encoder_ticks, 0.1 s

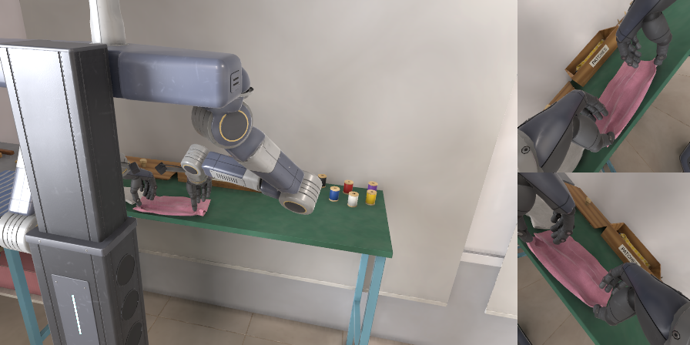R joints 44 44 -114 116 4 -75 64, 369 -19 42, 5 2 -100, 94 35 5, 33, tips 15 23 124, 21 71 125, 4 71 125, -13 71 121, -28 73 109. L joints -1 -22 -1 127 12 -67 -19, 347 148 41, 5 -2 -100, -94 33 -5, 32, tips 15 -23 125, 21 -71 126, 4 -71 126, -12 -71 121, -27 -73 109. Torso joints 597. Base. Camera -643 -456 631, 89 20 -40, 24 -97 4
2552,2546,753,3373,2095,1198,2772,33,15,23,124,21,71,125,4,71,125,-13,71,121,-28,73,109,2037,1796,2038,3491,2187,1291,1835,32,15,-23,125,21,-71,126,4,-71,126,-12,-71,121,-27,-73,109,597,0,0,2048

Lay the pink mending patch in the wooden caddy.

2563,2539,729,3352,2074,1223,2781,33,15,23,124,21,71,125,4,71,125,-13,71,122,-28,74,109,2036,1780,2039,3471,2191,1329,1825,32,15,-23,125,21,-70,125,4,-70,126,-12,-71,121,-27,-73,109,597,0,0,2048
